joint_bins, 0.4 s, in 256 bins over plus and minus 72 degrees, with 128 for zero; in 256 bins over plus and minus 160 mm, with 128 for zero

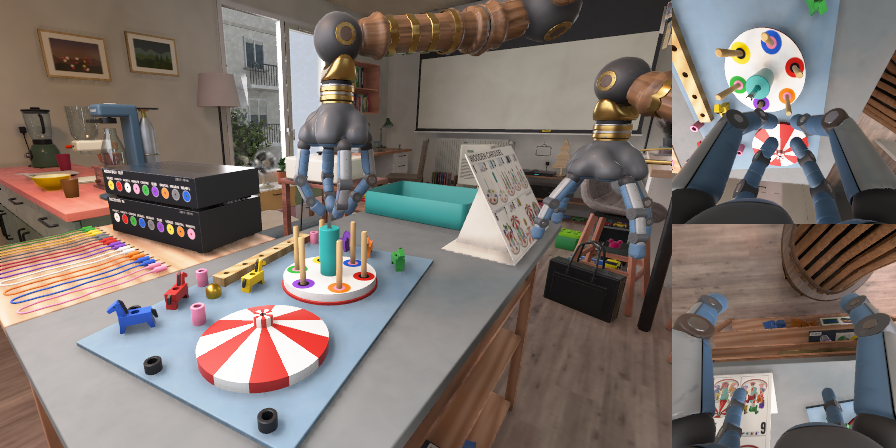R joints 51 -19 -74 118 -20 -111 -75, 408 10 130, 0 0 -100, 0 100 0, 195, tips 0 -110 179, 109 0 179, 0 109 179, -109 0 179. L joints -22 69 114 123 -62 -81 -5, 378 532 195, -5 3 -100, 21 -98 -4, 33, tips 0 26 178, 26 0 179, 0 -26 179, -27 0 179. Torso joints 548. Base. Camera -259 548 346, 96 -3 -28, -3 -100 0

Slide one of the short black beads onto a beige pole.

128 128 128 128 128 128 128 255 128 128 128 128 128 128 128 128 128 128 128 128 150 120 126 120 134 125 116 43 128 128 128 128 128 128 128 128 128 128 128 128 127 128 128 128
